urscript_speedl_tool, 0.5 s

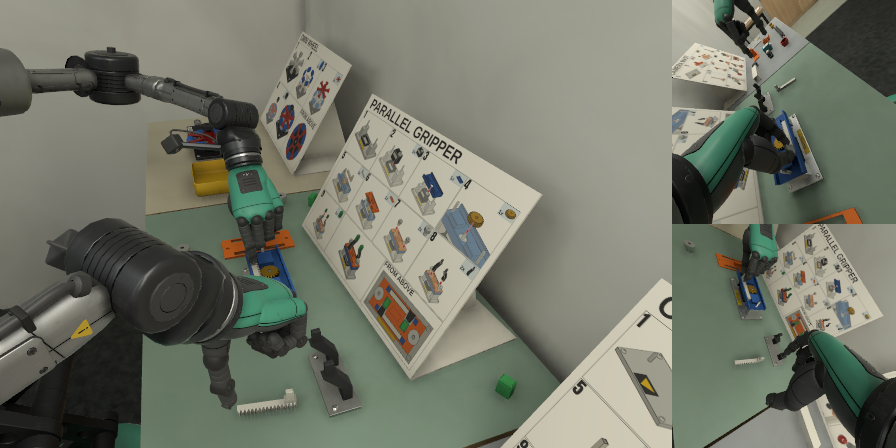R -77 372 306, 4 100 -3, 46 1 89, 47, tips 15 5 125, 15 91 125, 6 44 75, -10 40 66, -21 39 60. L -132 443 592, 3 100 -3, -36 4 93, 1, tips 15 -36 124, 16 -59 126, 7 -45 63, -10 -43 56, -22 -41 51. Base. Camera 1342, 1 55 84, 100 -2 0

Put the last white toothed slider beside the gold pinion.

speedl(in_tool([0.002, 0.038, 0.049, -0.18, -0.29, -1.38]), a=5) # right
rq_move(207) # right
set_thumb([0.000, 0.032, 0.001]) # right
set_index([0.000, -0.038, 0.001]) # right
set_middle([0.000, 0.000, 0.000]) # right
set_ring([0.000, 0.000, 0.000]) # right
set_little([0.000, 0.000, 0.000]) # right
speedl(in_tool([0.000, 0.000, -0.013, 0.00, 0.00, 0.00]), a=5) # left
rq_move(233) # left
set_thumb([0.000, 0.010, 0.000]) # left
set_index([-0.002, -0.009, 0.000]) # left
set_middle([0.000, 0.003, 0.016]) # left
set_ring([0.000, 0.006, 0.016]) # left
set_little([0.001, 0.004, 0.013]) # left
set_base([0.000, 0.000, 0.000])
